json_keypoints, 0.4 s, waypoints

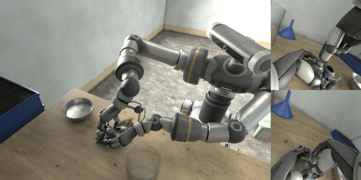R 714 -392 81, 2 -2 -100, 84 -54 3, 30, tips 13 18 104, 20 61 105, 6 61 105, -9 35 54, -18 34 47. L 712 -397 42, 10 -93 -34, -99 -10 -1, 55, tips 13 -13 103, 18 -79 105, 3 -80 104, -10 -70 102, -23 -72 92. Camera 1094 -89 669, -70 -35 -62, -46 89 2
{"right": {"points": [711.1, -389.5, 201.1, 692.9, -378.5, 80.4, 734.9, -405.7, 81.9], "thumb": [13.1, 18.1, 104.0], "index": [19.9, 61.1, 105.2], "middle": [5.6, 60.6, 104.7], "ring": [-8.5, 34.9, 54.3], "little": [-18.4, 33.8, 47.5]}, "left": {"points": [699.5, -284.4, 82.8, 674.5, -400.5, 41.7, 748.7, -392.7, 42.1], "thumb": [12.9, -12.5, 103.4], "index": [18.0, -79.4, 104.6], "middle": [3.5, -80.1, 104.4], "ring": [-10.1, -69.6, 101.8], "little": [-22.7, -71.9, 91.7]}}

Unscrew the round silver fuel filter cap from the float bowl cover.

{"right": {"points": [713.7, -388.0, 199.4, 708.9, -372.3, 78.8, 720.0, -412.1, 80.3], "thumb": [13.1, 22.1, 104.0], "index": [19.9, 56.1, 105.2], "middle": [5.6, 56.6, 104.7], "ring": [-8.5, 33.8, 55.2], "little": [-17.4, 32.8, 50.3]}, "left": {"points": [699.9, -283.5, 83.4, 682.5, -398.9, 42.4, 742.0, -392.2, 42.2], "thumb": [17.9, -52.5, 90.4], "index": [16.3, -46.8, 100.6], "middle": [3.8, -60.7, 101.5], "ring": [-11.0, -66.2, 100.9], "little": [-22.8, -71.9, 91.7]}}
